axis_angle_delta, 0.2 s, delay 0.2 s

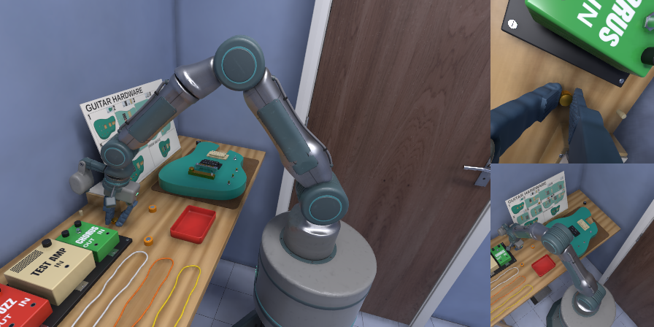R 603 183 12, 24 6 -97, 94 25 25, 18. Base. Camera 58 655 575, 26 -84 -47, -94 -34 9

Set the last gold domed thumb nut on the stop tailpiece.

position: -4.4 -2.7 4.2; rotation: -0.49 -0.65 0.58 5.6; gripper: 0.0
base: 0.0 0.0 0.0
